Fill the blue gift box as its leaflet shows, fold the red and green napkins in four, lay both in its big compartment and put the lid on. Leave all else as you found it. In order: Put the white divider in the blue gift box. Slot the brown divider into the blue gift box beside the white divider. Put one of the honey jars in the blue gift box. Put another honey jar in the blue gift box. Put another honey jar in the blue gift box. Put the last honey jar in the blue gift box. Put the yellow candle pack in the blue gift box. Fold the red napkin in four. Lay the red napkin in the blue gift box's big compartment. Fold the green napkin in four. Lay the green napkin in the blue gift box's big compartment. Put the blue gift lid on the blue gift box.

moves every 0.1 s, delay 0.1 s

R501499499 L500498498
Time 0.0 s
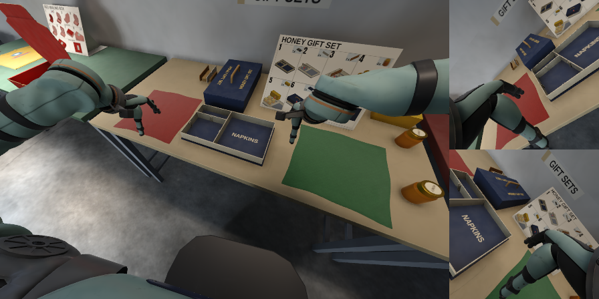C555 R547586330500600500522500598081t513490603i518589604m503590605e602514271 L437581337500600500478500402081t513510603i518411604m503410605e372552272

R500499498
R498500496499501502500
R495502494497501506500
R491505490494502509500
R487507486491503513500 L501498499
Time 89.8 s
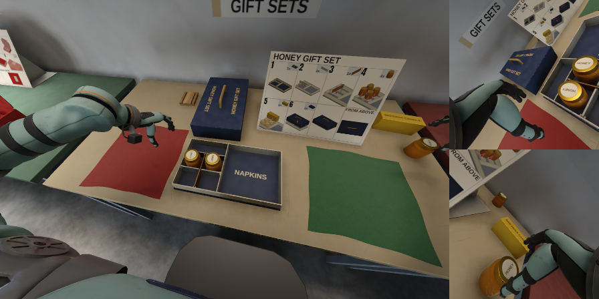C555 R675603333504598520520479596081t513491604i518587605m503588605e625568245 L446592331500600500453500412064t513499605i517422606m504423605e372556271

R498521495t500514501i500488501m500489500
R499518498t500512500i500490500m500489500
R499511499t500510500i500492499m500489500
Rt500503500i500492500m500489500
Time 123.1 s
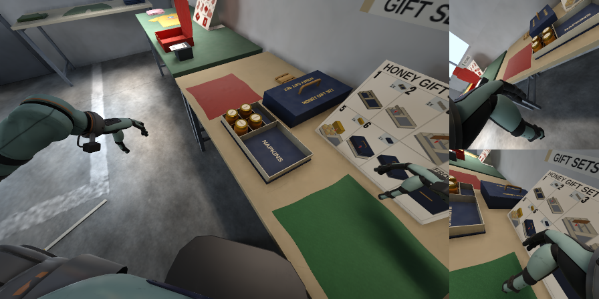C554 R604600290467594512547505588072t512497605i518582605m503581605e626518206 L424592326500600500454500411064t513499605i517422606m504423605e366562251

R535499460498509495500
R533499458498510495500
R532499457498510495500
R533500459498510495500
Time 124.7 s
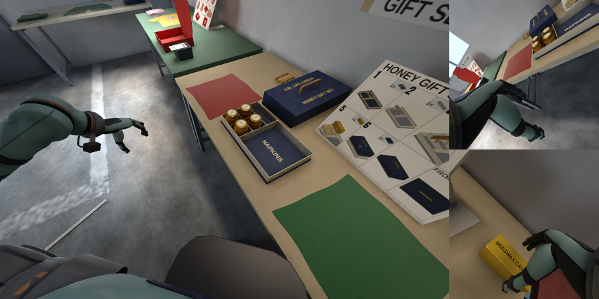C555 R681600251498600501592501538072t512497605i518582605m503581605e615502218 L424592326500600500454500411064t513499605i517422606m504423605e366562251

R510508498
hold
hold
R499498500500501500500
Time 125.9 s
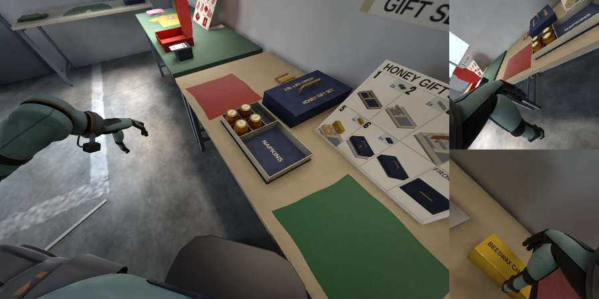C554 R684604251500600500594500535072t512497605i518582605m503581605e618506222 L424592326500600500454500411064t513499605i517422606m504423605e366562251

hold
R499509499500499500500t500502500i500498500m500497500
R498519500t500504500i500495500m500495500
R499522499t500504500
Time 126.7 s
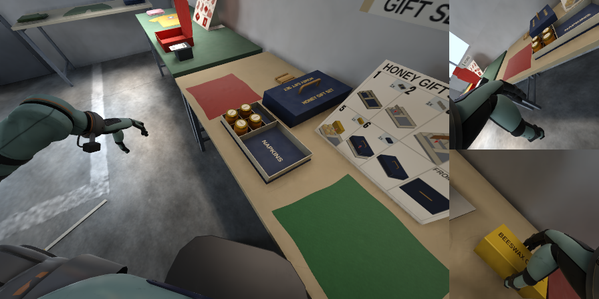C554 R684614251500600500593500536059t513503605i518575605m503574605e623514214 L424592326500600500454500411064t513499605i517422606m504423605e366562251

Rt500504500i500495500m500495500
Rt500504500i500495500m500501500
Rt500504500i500495500m500502500
Rt500504500i500499500m500502500
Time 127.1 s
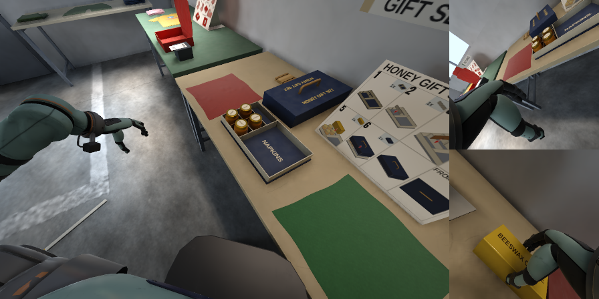C554 R684614251500600500593500536051t513507605i518570605m503571605e624514214 L424592326500600500454500411064t513499605i517422606m504423605e366562251

Rt500504500i500501500
Rt500502500i500498500m500499500
Rt500506500i500494500m500497500
Rt501510499i499491499m500496499
Rm500496499
Rt501511499i500491499m500496500
Rt501512499i500490499m500496500
hold
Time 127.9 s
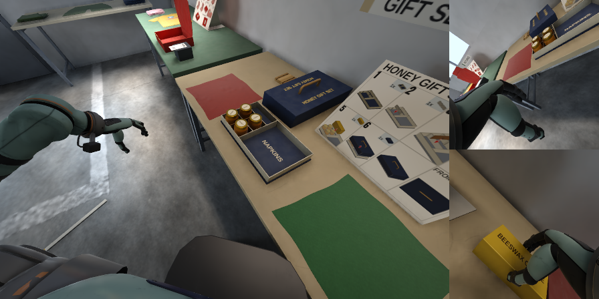C554 R684614251500600500593500536045t513510605i518568605m503568605e624514214 L424592326500600500454500411064t513499605i517422606m504423605e366562251

hold
R500486499
R498472499
R490462496500497499500
R481458491500495499500
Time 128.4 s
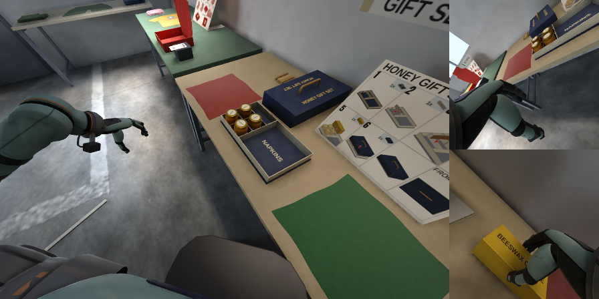C554 R683609251500600500593500536045t513510605i518567605m503568605e620509217 L424591326500600500454500411064t513499605i517422606m504423605e366562251

R468468482500492500500
R457484477500489500500
R451494480500488500500
R449497486500487501500
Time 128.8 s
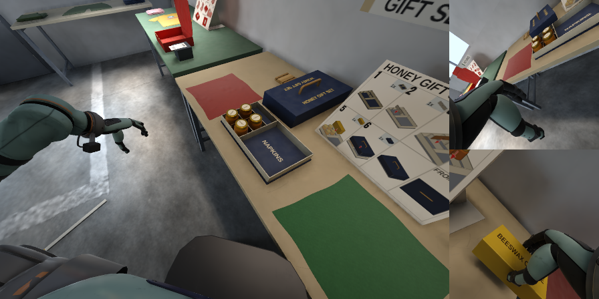C555 R669596244501600501588499548045t513510605i518567605m503568605e610497198 L424592326500600500454500411064t513499605i517422606m504423605e366562250

R449497500499486501500e483492478
R451496515499486501500e487492493
R456496527499487501500e494494504
R462496536500488500500e501496513
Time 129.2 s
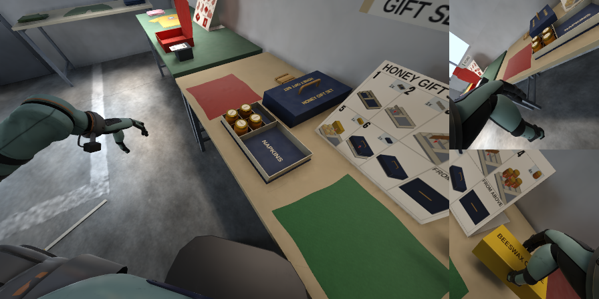C554 R650595245501600500578499563045t513510605i518567605m503568605e604495192 L424592327500600500454500411064t513499605i517422606m504423605e366562251

R467496541500489500500e506497520
R471496543500490501500
R471496543500491501500
R470496543501491500500e513508520
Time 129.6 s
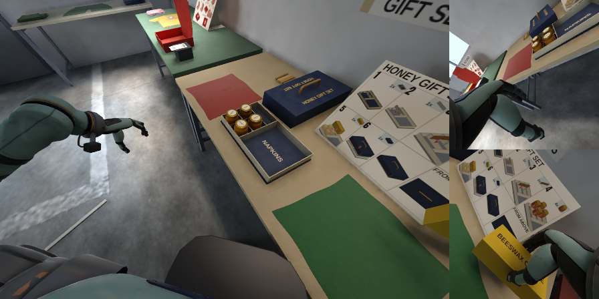C554 R634594264501600499565500576045t513510605i518567605m503568605e607494202 L424592326500600500454500411064t513499605i517422606m504423605e366562251

R469496544501491500500e520517514
R469496543501491501500e523522514
R469496542501491501500e523525517
R467496541501491500500e525531520
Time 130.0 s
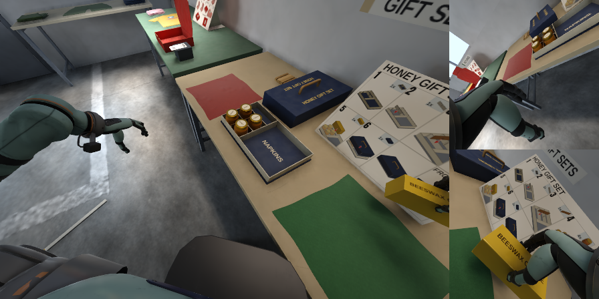C554 R620593283500600499555500584045t513510605i518567605m503568605e616502209 L424592326500600500454500411064t513499605i517422606m504423605e366562251

R468495540501491500500e519526526
R470494538501492500500e499504538
R467495538501491500500e485490546
R464495540501491501500e483494545
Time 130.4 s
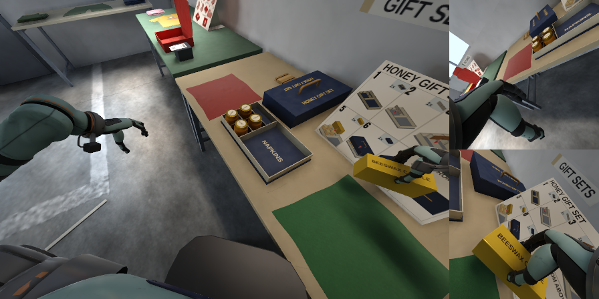C554 R608592299501600499545500589045t513510605i518567605m503568605e618506220 L424592326500600500454500411064t513499605i517422606m504423605e366562251

R464495541501491501500e486502542
R465496540501491501500e489508538
R466496539502491501500e489511536
R467496537501491501500e491515533
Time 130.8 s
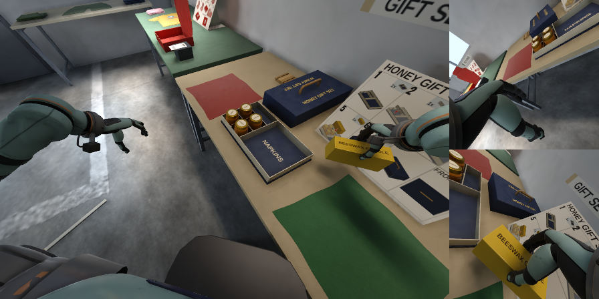C555 R593591316501600499533501594045t513510605i518567605m503568605e612505238 L424592326500600500454500411064t513499605i517422606m504423605e367562250

R473496530501493501500e497521526
R481496522501495501500e504525517
R490497511e505519509
R498497503502499500500
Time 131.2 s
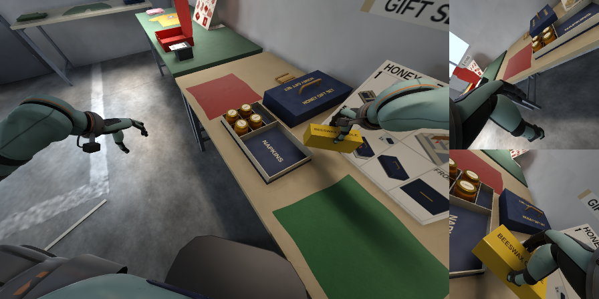C555 R581590330501600499523501597045t513510605i518567605m503568605e610513249 L424592326500600500454500411064t513499605i517422606m504423605e367562250

hold
hold
hold
hold
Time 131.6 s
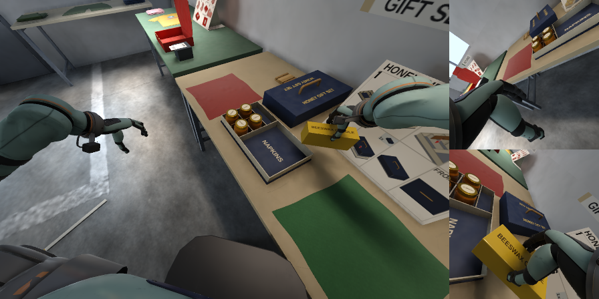C555 R580590331501600500522500598045t513510605i518567605m503568605e611515250 L424592326500600500454500411064t513499605i517422606m504423605e366562250

hold
R501498499
hold
hold
hold
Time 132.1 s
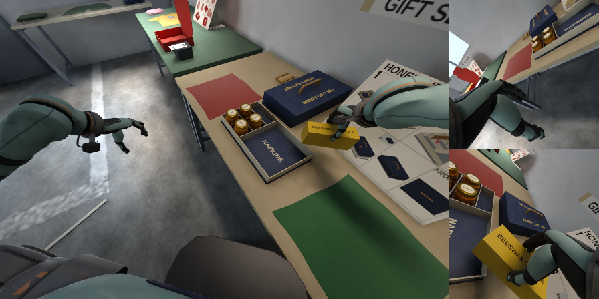C555 R580590331501600500522500598045t513510605i518567605m503568605e611515250 L424592326500600500454500411064t513499605i517422606m504423605e366562250

B501502498
B503507495
B505513492
B506518488
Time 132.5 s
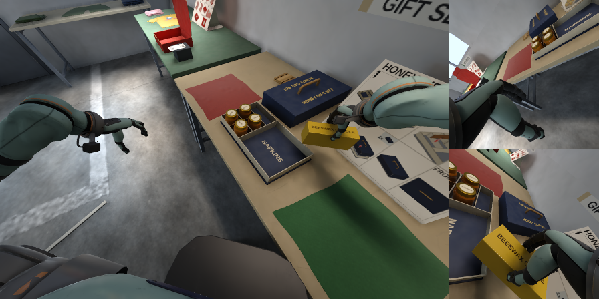C554 R580590331500600500522500598045t513510605i518567605m503568605e610515251 L424591326500600500454500411064t513499605i517422606m504423605e365562251

R497498500 B508524484
B511529481
B513534477
B514538474
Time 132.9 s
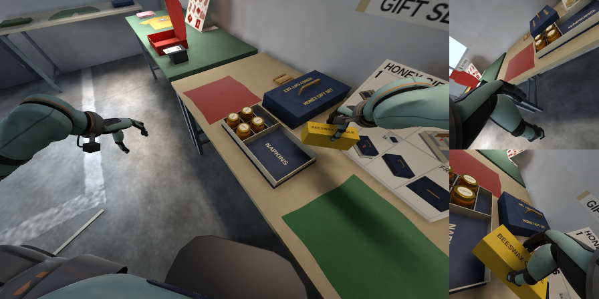C554 R580590331500600500522500598045t513510605i518567605m503568605e610515251 L424591326500600500454500411064t513499605i517422606m504423605e366562251

B516542471
B518546469
B520550466
B521554463
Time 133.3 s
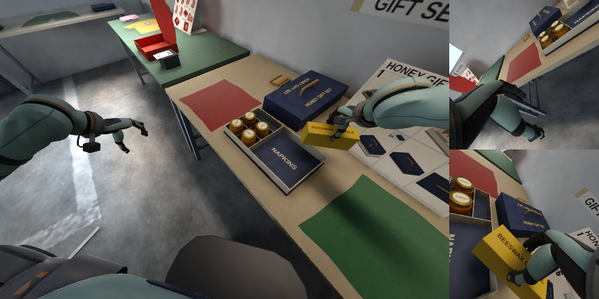C554 R580590331500600500522500598045t513510605i518567605m503568605e612515250 L424591326500600500454500411064t513499605i517422606m504423605e368562247

B522557461
B524560460
B525562458
B526564456
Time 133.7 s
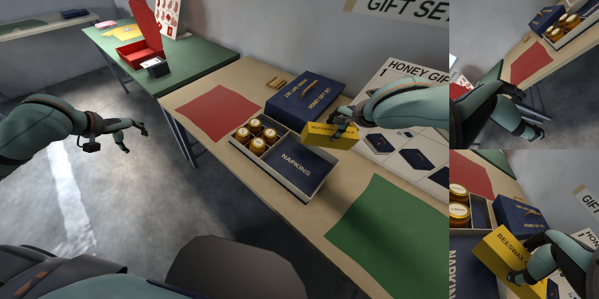C554 R580590331500600500522500598045t513510605i518567605m503568605e613515250 L424592326500600500454500411064t513499605i517422606m504423605e369562247

B526566455
B527567455
B527567454
B527567454
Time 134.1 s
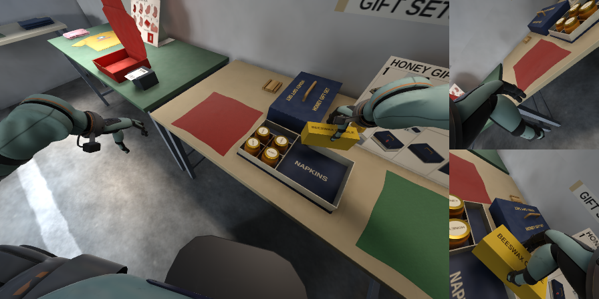C555 R580590331501600500522500598045t513510605i518567605m503568605e611515250 L424592326500600500454500411064t513499605i517422606m504423605e367562251

B527567454
B527567455
B526566455
B526564456
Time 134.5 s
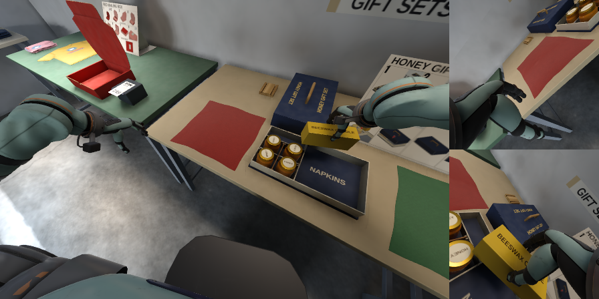C555 R580590331501600500522500598045t513510605i518567605m503568605e611515250 L424592326500600500454500411064t513499605i517422606m504423605e367562250

B525562458
B524560459
B523557461
B521554463
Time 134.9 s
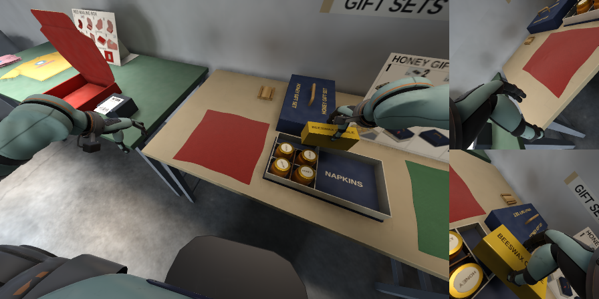C555 R580590331501600500522500598045t513510605i518567605m503568605e613515250 L424592326500600500454500411064t513499605i517422606m504423605e369562246

B519550466
B518547468
B517543471
B515538474
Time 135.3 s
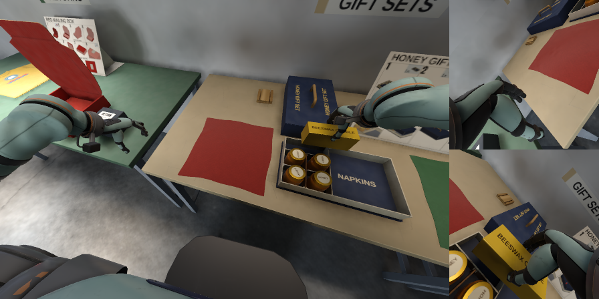C555 R580590331501600500522500598045t513510605i518567605m503568605e613515250 L424592326500600500454500411064t513499605i517422606m504423605e369562247

B513533477
B511529480
B509524484
B506519488
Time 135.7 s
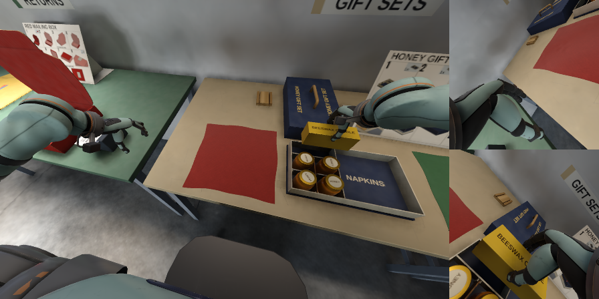C555 R580590331501600500522500598045t513510605i518567605m503568605e612515249 L424592326500600500454500411064t513499605i517422606m504423605e368562248

B504513491
B503508495
hold
hold
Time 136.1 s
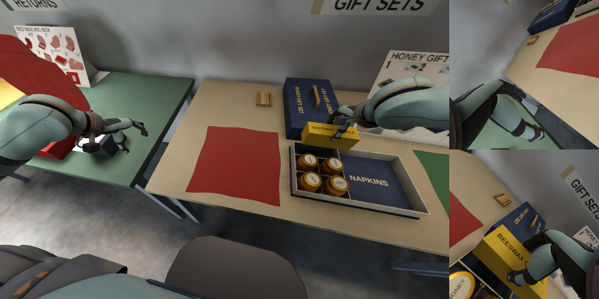C555 R580590331501600500522500598045t513510605i518567605m503568605e612515249 L424592326500600500454500411064t513499605i517422606m504423605e367562250

hold
hold
hold
R505496489500498500500
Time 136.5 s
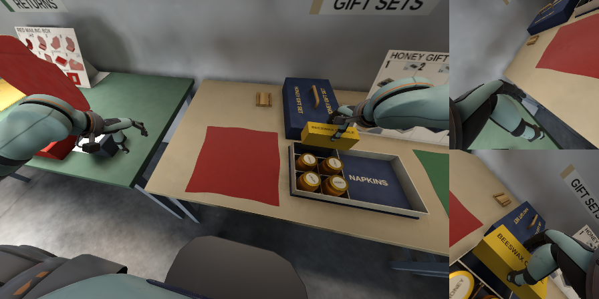C555 R580590331500600500522500598045t513510605i518567605m503568605e611515250 L424592326500600500454500411064t513499605i517422606m504423605e366562250

R513493477500497500500
R520490467500495500500e518496466
R525489459500494500500e521497455
R526488456500494500500e522502448
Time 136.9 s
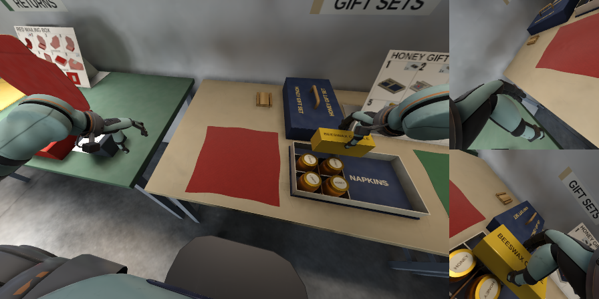C555 R588587318501600501515499599045t513510605i518567605m503568605e619514235 L424592326500600500454500411064t513499605i517422606m504423605e366562250

R526488455500493500500e521511445
R526488456499493500500e521522441
R526489456499493500500
R525489456499493500500
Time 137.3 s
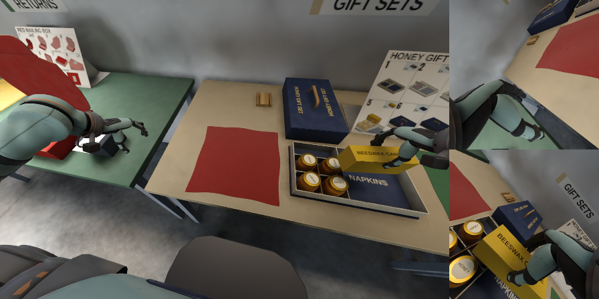C555 R598583302501600501506499600045t513510605i518567605m503568605e626519216 L424592326500600500454500411064t513499605i517422606m504423605e366562250

R524489458499494500500
R519491466499495500500
R514493476499496500500
R507495487
